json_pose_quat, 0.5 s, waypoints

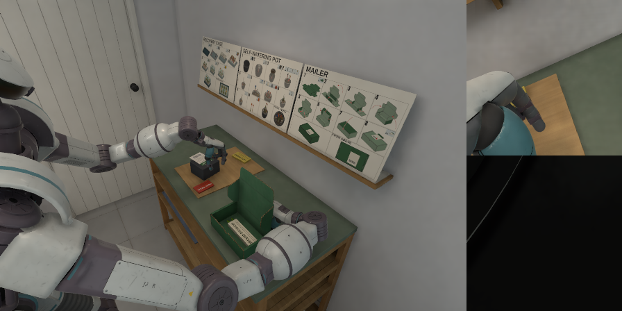R 729 -116 46, -24 55 -80, -5 82 58, 23, tips 21 28 153, 22 88 154, 9 55 93. L 734 225 132, 0 -12 -99, -99 -12 2, 33, tips 21 -21 154, 21 -95 155, 9 -55 93. Base. Camera 220 -685 866, 47 69 -55, 83 -56 -1
{"right": {"position": [0.729, -0.116, 0.046], "rotation": [0.110, 0.062, -0.946, -0.298], "gripper": 0.023, "thumb": [0.021, 0.028, 0.153], "index": [0.022, 0.088, 0.154], "middle": [0.009, 0.055, 0.093]}, "left": {"position": [0.734, 0.225, 0.132], "rotation": [0.044, 0.747, -0.662, 0.037], "gripper": 0.033, "thumb": [0.021, -0.021, 0.154], "index": [0.021, -0.095, 0.155], "middle": [0.009, -0.055, 0.093]}, "base": [0.000, 0.000, 0.000]}

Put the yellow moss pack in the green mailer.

{"right": {"thumb": [0.022, 0.028, 0.153], "middle": [0.009, 0.054, 0.092]}, "left": {"position": [0.907, 0.341, 0.135], "rotation": [0.002, 0.780, -0.626, 0.002]}}
